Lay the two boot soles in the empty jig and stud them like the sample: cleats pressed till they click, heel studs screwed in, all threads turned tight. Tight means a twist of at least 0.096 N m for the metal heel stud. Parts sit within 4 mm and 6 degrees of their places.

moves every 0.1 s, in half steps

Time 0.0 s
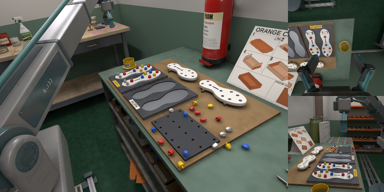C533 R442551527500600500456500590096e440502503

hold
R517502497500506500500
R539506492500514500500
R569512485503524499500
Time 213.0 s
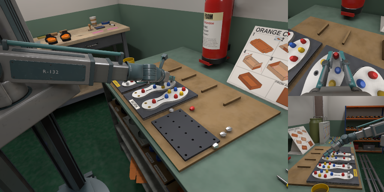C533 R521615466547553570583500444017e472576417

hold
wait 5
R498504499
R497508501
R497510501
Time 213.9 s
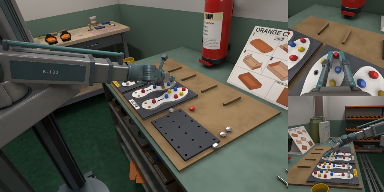C533 R521615466547553570583500444017e472576417

R500510500
R500510500
R500508500
R500506500
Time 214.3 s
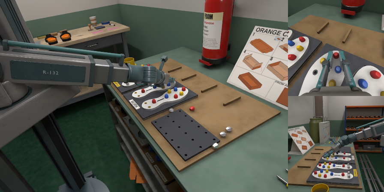C533 R521617466547553570583500444017e472578417

hold
hold
R500502500500500500510
R500502500500500500509
hold
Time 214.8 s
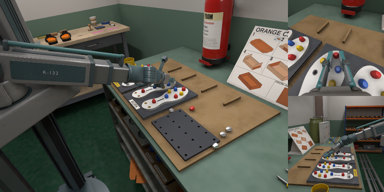C533 R521617466547553570583500444019e472578417

hold
hold
hold
hold
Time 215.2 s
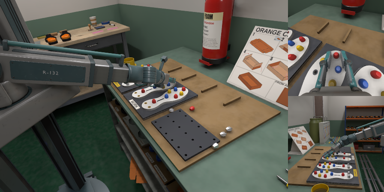C533 R521617466547553570583500444027e472578417

hold
R500502500500500500497
R500502500500500500496
R500500500496500502500
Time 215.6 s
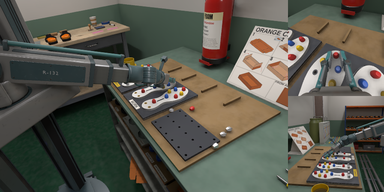C533 R521617466547553570583500444023e472578417

R501492503486498510503
R501484503474498519500
R502476504466500523500
R502474501459502526500
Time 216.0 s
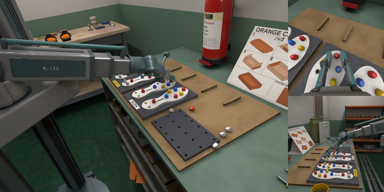C533 R521615467540567562584500445026e475571421

R503474502459502526500
R504476501459502526474
R504484501459502526500
R503492502459500526500
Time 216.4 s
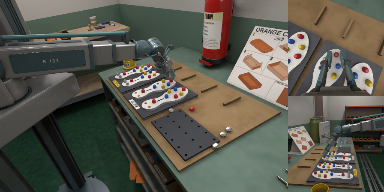C533 R521611467529586543583500444020e482559430

R503500502458500528500
R503502502458500528500
R502502504461500527500
R502502504461500527500
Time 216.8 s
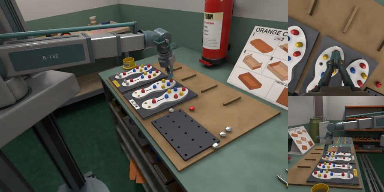C533 R522611468514597521583500444000e491554442

R502504504461500527500
R504506505462500525500
R503508502472500517500
R501514503
